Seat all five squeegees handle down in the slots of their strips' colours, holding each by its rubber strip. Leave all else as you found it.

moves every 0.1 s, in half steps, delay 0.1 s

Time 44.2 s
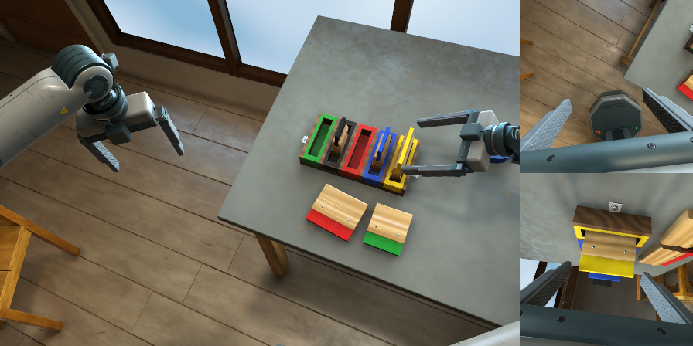C562 R564728379426559533459500409125e611686271 L420684357500600500598500521128e362619294

R499448496e499450506 L498450498e505456505
R498442498e499446506 L498442498e506450503
R498432498e497444508 L498434498e508448503
R498434498e497444508 L498436498e508448503
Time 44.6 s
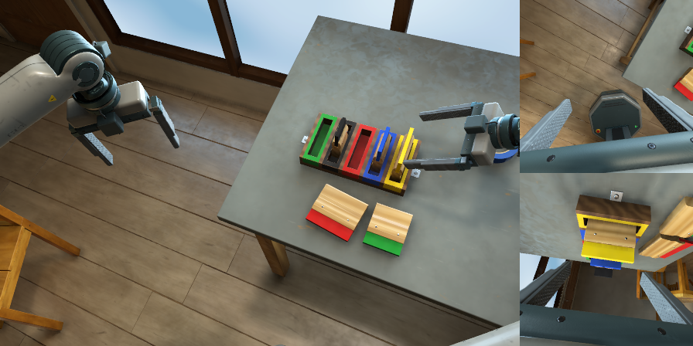C562 R564720379426559533459500409125e612679271 L420675357500600500598500521128e362611294

R498440498e497446506 L498442498e506450503
R496446497e497448506 L499446496e505452505
R496448497e497448506 L499448496e503452505
R498446498e497446506 L499446496e503452505
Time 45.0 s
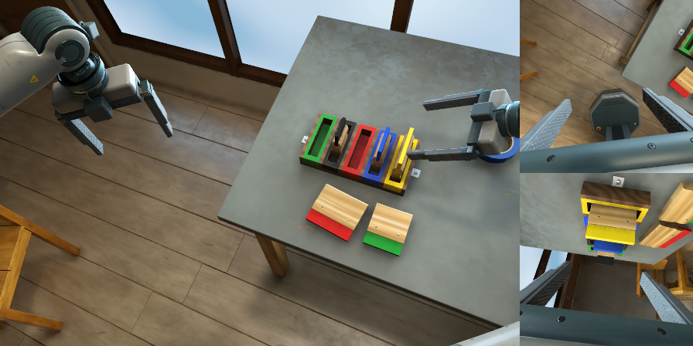C562 R564709379426559534459500409125e612669271 L420664357500600500598500521128e362601294

R499444496e497446506 L496446497e505450505
R499444496e497446506 L496448497e505452505
R498444498e497446506 L496446497e505452505
R498448498e497446508 L499448496e505452505
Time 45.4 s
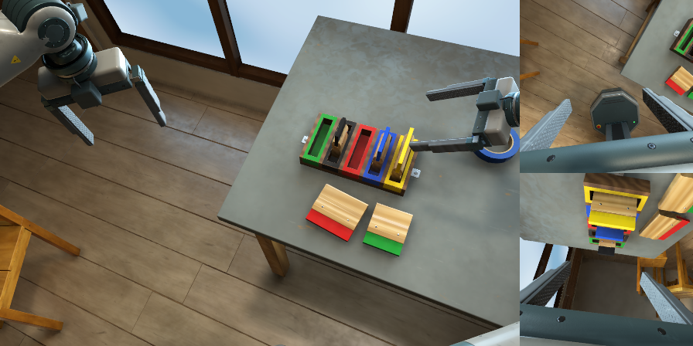C562 R564700379426559533459500409125e612660271 L420655357500600500598500521128e362592294

R498446498e497446508 L499446496e505450505
R498446498e497446506 L499448496e505450505
R498442498e497446506 L498446498e505450505
R499442496e497446506 L498444498e505452505
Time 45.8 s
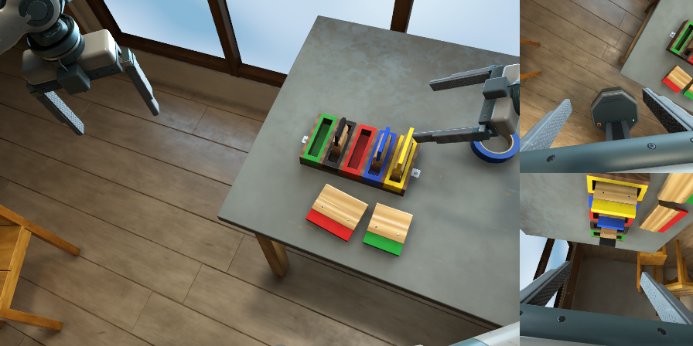C562 R564691379426559533459500409125e612651271 L420646357500600500598500521128e362583294

R499446496e497446506 L498446498e505452505
R499446496e497446508 L499446496e505452505
R498446498e497446508 L499446496e505452505
R498444498e497446508 L499446496e505452505
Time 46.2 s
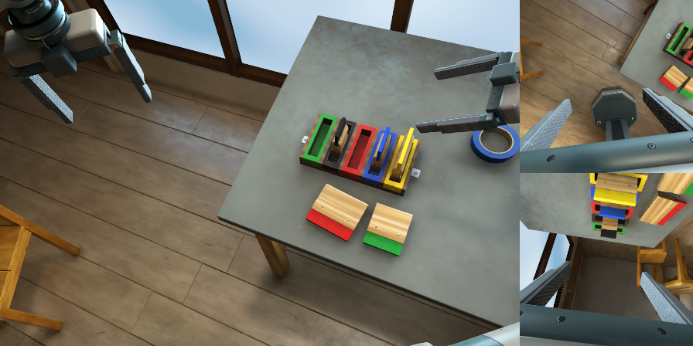C562 R564681379426559533459500409125e612641270 L420637357500600500598500521128e362574294

R496446497e497446508 L496448497e505452505
R496448497e497446508 L496450497e505452505
R497448495e497446508 L496448497e505452505
R499444496e497446508 L499444496e505450505
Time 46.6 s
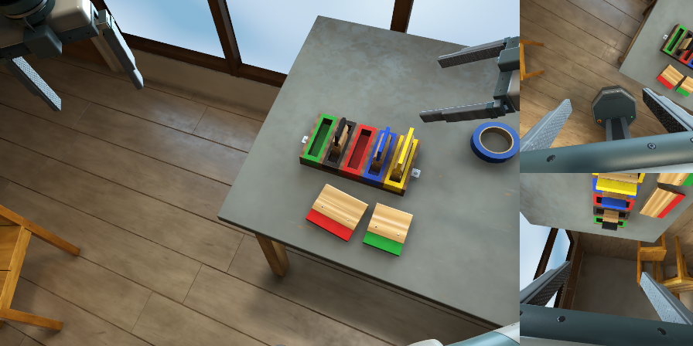C562 R564672379426559533459500409125e612632271 L420628357500600500598500521128e362564294

R499442496e497446508 L499444496e505450505
R498444498e497446508 L499446496e505452505
R498446498e497446508 L499448496e505452505
R498450498e497446508 L498452498e505454507
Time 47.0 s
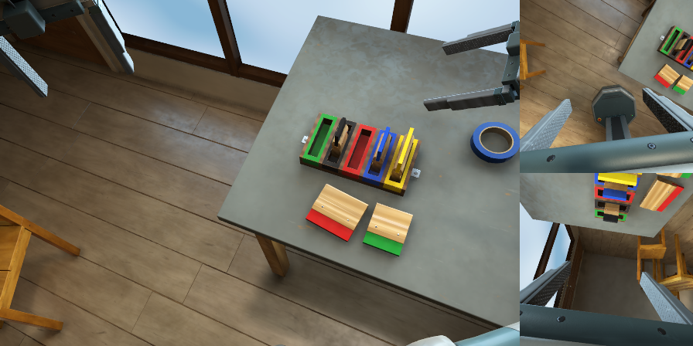C562 R564663379426559533459500409125e612623270 L420618357500600500598500521128e362555294

R499458496e497446508 L498458498e503454506
R499468496e497458508 L496468497e503466506
R497478495e497472508 L497480495e503478505
L499490496
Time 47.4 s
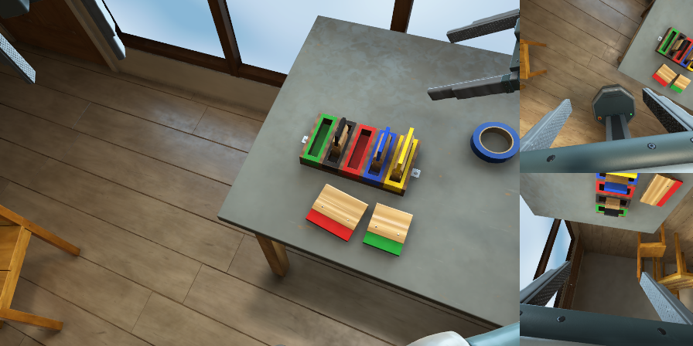C562 R564656379426559533459500409125e612614271 L420611358500600500598500521128e362546294

hold
hold
hold
hold
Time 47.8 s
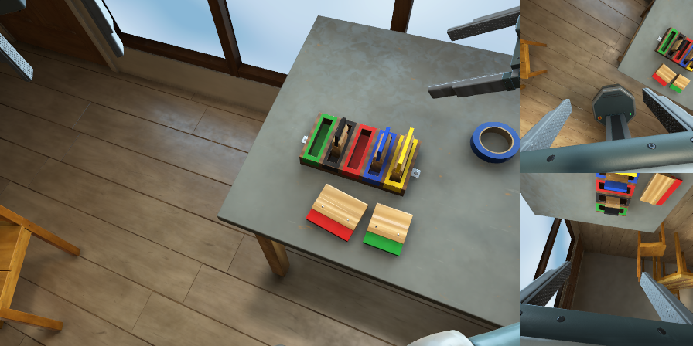C562 R564655379426559534459500409125e612613270 L420610358500600500598500521128e362545294

R497494495499496496500
R495492495497492492500
R491496493495484481500
R485506490490476472500
R480518485487468460500
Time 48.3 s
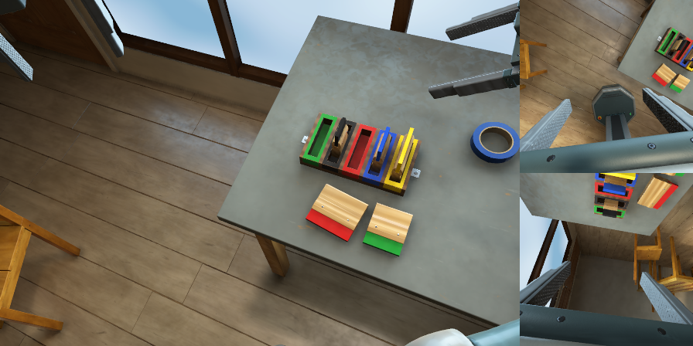C562 R563654378428563529463500407125e611612273 L420610357500600500598500521128e362545294

R473530480488462454500
R467544475491458448500
R464554471493456447500 L497498495
R460562468495458447500
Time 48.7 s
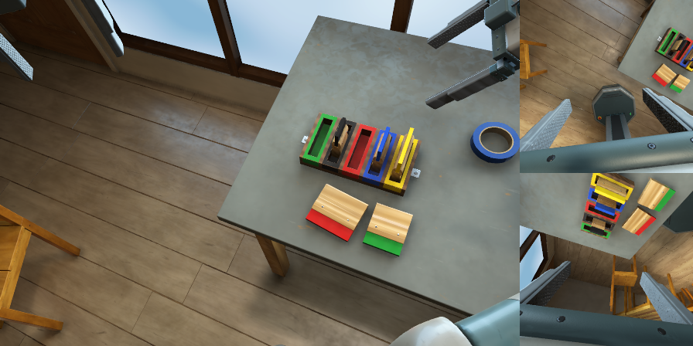C562 R559659376442581510484501401125e607607283 L420610358500600500598500521128e362545294

R458568466499458447500
R455576463503460448500
R453580463505460450500
R449584463509462453500
